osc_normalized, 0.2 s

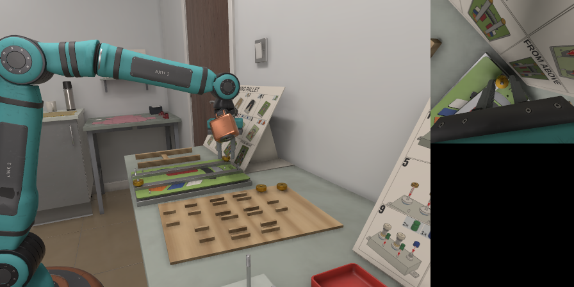R 680 -283 52, 0 0 -100, 68 -73 0, 32. Camera 112 -980 310, 58 78 -24, 79 -61 -4

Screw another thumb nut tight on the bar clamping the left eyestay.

[-0.002, 0.004, 0.002, 0.011, -0.007, 0.644, 0.42]
